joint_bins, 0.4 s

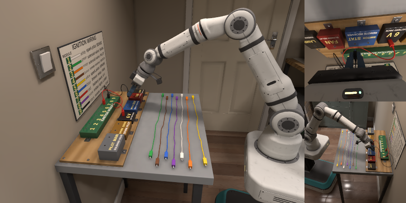R joints 3 28 91 20 29 -33, 743 7 941, 55 15 -82, -26 96 0, 11. Torso joints 364. Base. Camera 279 785 1350, 36 -81 -46, -92 -39 -4

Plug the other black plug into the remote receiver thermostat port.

128 129 132 133 123 123 1 128 128 128 128
